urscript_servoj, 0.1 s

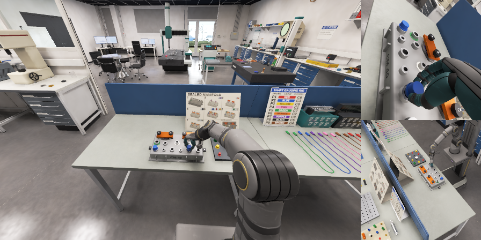R joints -5 16 1 104 43 41 -73, 504 135 101, -2 3 -100, 63 77 1, 19, tips 13 23 104, 20 54 105, 5 54 105. Torso joints 511. Base. Camera 27 163 639, 81 4 -59, 5 -100 0
servoj([-0.0867, 0.2860, 0.0155, 1.8099, 0.7473, 0.7124, -1.2719])
rq_move(196)
set_thumb([0.013, 0.023, 0.104])
set_index([0.020, 0.054, 0.105])
set_middle([0.005, 0.054, 0.105])
set_torso([0.511])
set_base([0.000, 0.000, 0.0000])

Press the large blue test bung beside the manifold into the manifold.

servoj([-0.0837, 0.2991, 0.0207, 1.8146, 0.7595, 0.6974, -1.2882])
rq_move(244)
set_thumb([0.014, 0.041, 0.098])
set_index([0.018, 0.045, 0.103])
set_middle([0.005, 0.046, 0.102])
